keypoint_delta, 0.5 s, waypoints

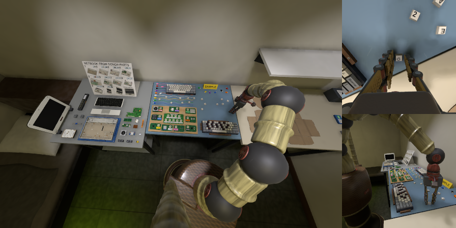R 544 892 482, 0 100 0, 50 0 87, 26. Base. Camera 920, 0 90 45, 100 0 0

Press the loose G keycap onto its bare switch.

R500502500508500514493500488 B500500500
